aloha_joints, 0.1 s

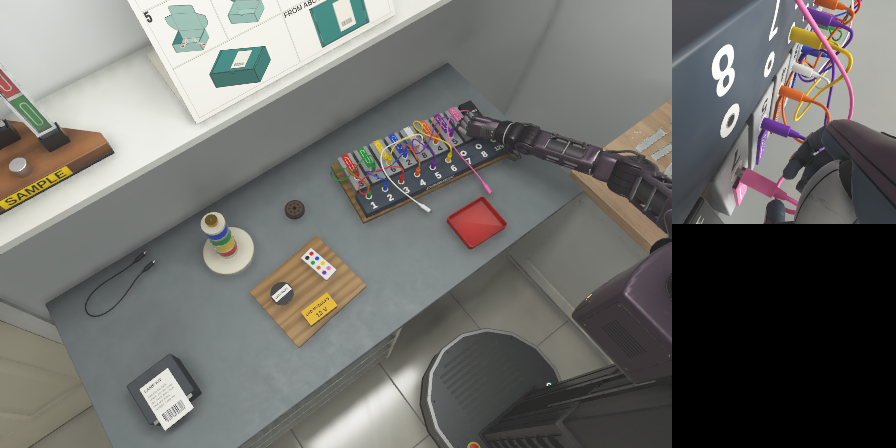R joints 42 35 -56 58 43 0 -59, 684 -241 84, 84 -34 -43, 40 91 6, 11, tips 15 22 91, 15 56 91, 5 37 63, -8 34 55, -18 33 50. Torso joints 846. Base. Camera 174 565 1261, 35 -23 -91, -58 -82 -2
[0.732, 0.609, -0.970, 1.020, 0.757, -0.004, -1.024, 0.14, 0.015, 0.022, 0.091, 0.015, 0.056, 0.091, 0.005, 0.037, 0.063, -0.008, 0.034, 0.055, -0.018, 0.033, 0.050, 0.846, 0.000, 0.000, 0.000]

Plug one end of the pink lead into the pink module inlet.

[0.772, 0.592, -1.056, 0.944, 0.777, 0.057, -0.992, 0.14, 0.014, 0.022, 0.091, 0.015, 0.056, 0.091, 0.005, 0.036, 0.063, -0.008, 0.034, 0.055, -0.017, 0.033, 0.050, 0.846, 0.000, 0.000, 0.000]
